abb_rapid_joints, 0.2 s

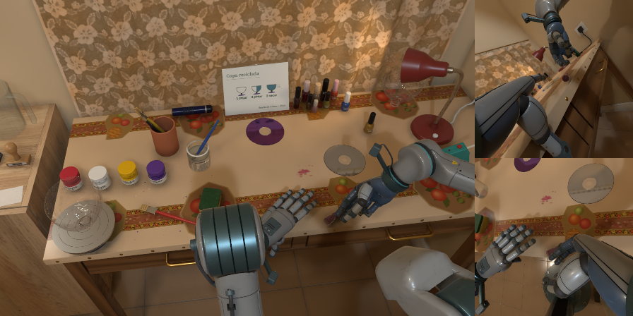R joints 130 54 61 113 115 74 -123, 426 -37 826, -54 68 -49, 65 -3 -76, 34, tips 15 23 122, 23 72 123, 6 72 123, -9 31 78, -18 33 70. L joints 161 5 -4 143 -79 69 -5, 442 78 745, 38 -41 -83, -56 62 -56, 93, tips 15 37 105, 26 -136 97, 4 -150 97, -17 -141 93, -38 -121 81. Torso joints 543. Camera -84 227 1654, 65 -1 -76, -4 -100 -2
T_ROB_R: MoveAbsJ [130.0,53.8,60.8,113.0,115.0,74.1,-123.4], vmax, fine, tool0;
T_ROB_R: g_MoveTo 34.2;
T_ROB_R: Set_thumb [15.2,22.8,122.1];
T_ROB_R: Set_index [23.4,72.1,122.8];
T_ROB_R: Set_middle [6.0,71.9,122.6];
T_ROB_R: Set_ring [-8.6,31.5,78.3];
T_ROB_R: Set_little [-18.1,32.5,70.1];
T_ROB_L: MoveAbsJ [161.1,4.8,-4.5,143.2,-78.9,69.0,-5.2], vmax, fine, tool0;
T_ROB_L: g_MoveTo 93.1;
T_ROB_L: Set_thumb [14.7,36.9,104.9];
T_ROB_L: Set_index [26.1,-135.9,97.3];
T_ROB_L: Set_middle [4.2,-149.6,97.0];
T_ROB_L: Set_ring [-17.3,-141.3,92.7];
T_ROB_L: Set_little [-38.2,-120.6,80.9];
Set_torso [542.6];

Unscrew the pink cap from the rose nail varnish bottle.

T_ROB_R: MoveAbsJ [130.9,52.0,61.2,112.4,111.8,73.9,-128.4], vmax, fine, tool0;
T_ROB_R: g_MoveTo 34.1;
T_ROB_R: Set_thumb [15.3,22.6,122.1];
T_ROB_R: Set_index [23.4,72.4,123.5];
T_ROB_R: Set_middle [6.0,71.6,123.3];
T_ROB_R: Set_ring [-8.6,31.3,78.5];
T_ROB_R: Set_little [-17.8,32.8,70.6];
T_ROB_L: Set_thumb [13.8,37.0,105.2];
T_ROB_L: Set_index [25.4,-136.6,97.5];
T_ROB_L: Set_middle [4.2,-149.6,97.1];
T_ROB_L: Set_ring [-17.2,-140.6,93.4];
T_ROB_L: Set_little [-38.3,-120.4,81.3];
